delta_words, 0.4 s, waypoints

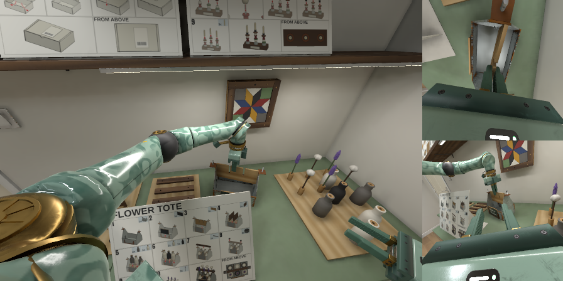R 377 414 196, -68 0 74, 74 2 68, 40. L 106 489 497, 1 100 -1, 28 1 96, 5. Base. Head 35 34. Camera 1459, 0 56 83, 100 0 0

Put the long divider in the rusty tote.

R right 0 L left 1 down 30 near 1 ccw 5 close 5 B500500500 E499500
